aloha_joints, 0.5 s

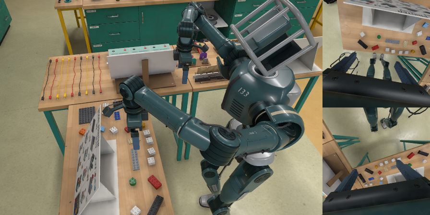R joints 129 46 -93 120 -54 98 -104, 315 -157 394, 0 0 -100, 0 100 0, 110. L joints 116 27 -101 73 -68 98 -135, 530 159 371, 0 0 -100, 0 -100 0, 110. Torso joints 490. Base. Camera 499 735 1044, -7 -72 -69, -100 9 1
[2.032, 0.479, -1.765, 1.271, -1.189, 1.715, -2.361, 1.00, 2.249, 0.810, -1.617, 2.101, -0.940, 1.713, -1.815, 1.00, 0.490, 0.000, 0.000, 0.000]

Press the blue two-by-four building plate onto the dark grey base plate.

[2.032, 0.476, -1.765, 1.269, -1.189, 1.716, -2.361, 1.00, 2.249, 0.813, -1.617, 2.102, -0.940, 1.713, -1.816, 1.00, 0.490, 0.015, -0.048, 0.237]
